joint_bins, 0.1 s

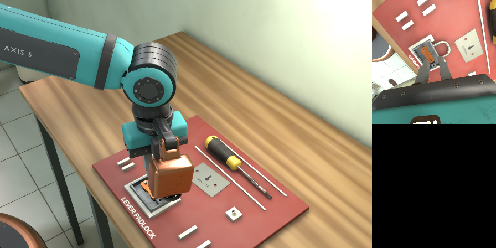R joints 46 -1 110 0 71 69, 458 -411 75, 0 0 -100, 90 -43 0, 23. Camera 117 -820 641, 55 53 -64, 69 -72 0

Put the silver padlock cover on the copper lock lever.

127 133 123 128 129 166 146
